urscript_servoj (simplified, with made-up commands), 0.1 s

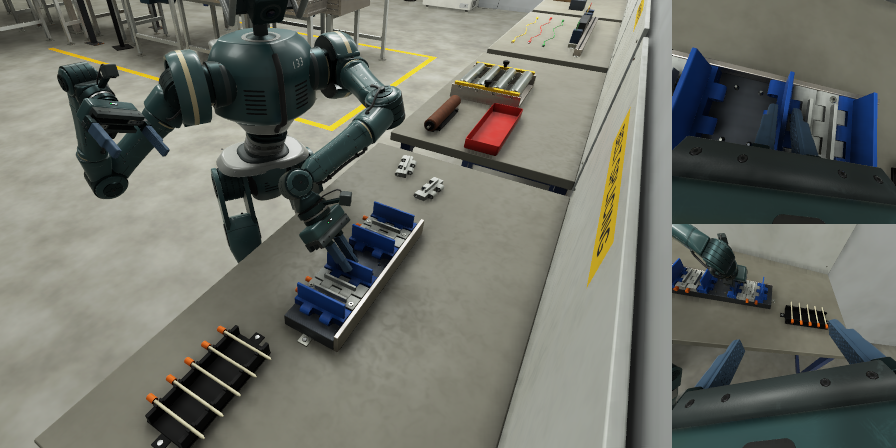R joints -5 45 71 143 -81 100 -26, 295 -360 307, 81 34 -47, 55 -72 42, 110. L joints 90 -5 -107 71 -123 88 113, 565 -22 78, 56 33 -76, 51 -86 0, 18. Torso joints 400. Base. Camera 1125 -355 707, -69 37 -62, 46 89 1
right: servoj([-0.0889, 0.7883, 1.2455, 2.4991, -1.4127, 1.7392, -0.4549])
right: rq_move(0)
left: servoj([1.5699, -0.0872, -1.8733, 1.2444, -2.1505, 1.5326, 1.9734])
left: rq_move(214)
set_torso([0.400])
set_base([0.000, 0.000, 0.0000])

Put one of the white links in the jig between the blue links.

right: servoj([-0.0928, 0.7744, 1.2453, 2.5032, -1.4179, 1.7401, -0.4650])
left: servoj([1.5993, -0.0872, -1.8734, 1.2643, -2.1239, 1.5437, 1.9799])
set_torso([0.403])
